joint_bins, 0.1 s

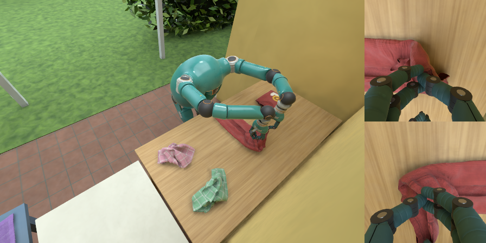R joints 130 49 -83 70 -71 88 50, 615 -76 917, 1 13 -99, -100 1 -1, 0, tips 0 -6 144, 12 2 146, -12 2 146. L joints 125 41 -69 64 -81 96 52, 617 39 922, 0 -13 -99, 100 -2 1, 0, tips 0 -3 143, 12 -10 147, -12 2 144. Torso joints 336. Base. Camera 822 -808 1763, -51 40 -76, 60 80 2

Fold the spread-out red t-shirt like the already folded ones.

128 124 127 120 128 130 124 33 128 118 129 128 138 129 128 138 129 128 128 128 128 128 128 128 1 128 128 128 128 128 128 128 128 128 128 128 128 128
